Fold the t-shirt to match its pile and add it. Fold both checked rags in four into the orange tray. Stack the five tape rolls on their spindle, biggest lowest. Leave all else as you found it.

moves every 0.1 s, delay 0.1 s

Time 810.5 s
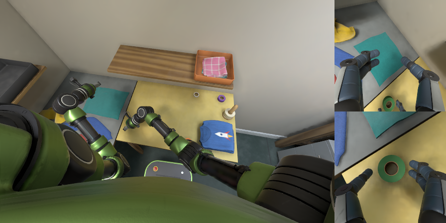C563 R434707334458585532561500579080t500451646i512549647m488549647e527643268 L390648362468571563577480561047t500533645i512469646m488468647e442653257

hold
hold
hold
hold
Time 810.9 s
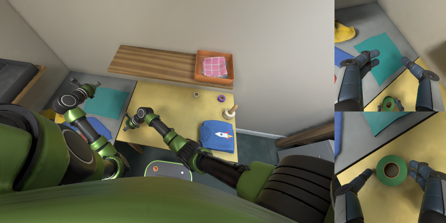C563 R434709334458585532561500579080t500451645i512549647m488548647e526642269 L390648362468571563577480561047t500533645i512469646m488468647e442653257

Rt500505500i500496500m500495500
hold
Rt500505500i500496500m500495500
Rt500505500i500495500m500495500
Rt500505500m500495500
Rt500505500i500495500m500495500
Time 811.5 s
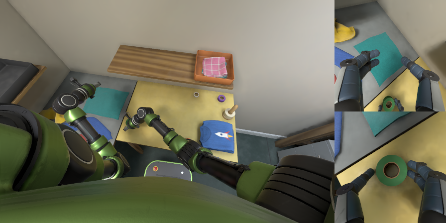C563 R434709334458585532561500579069t500457645i512544647m488543647e526642269 L390648362468571563577480561047t500533645i512469646m488468647e442653257

R501500499t500505500i500495500m500495500
Rt500505500i500495500m500495500
Rt500505500i500495500m500495500
Rt500499500i500495500m500501500
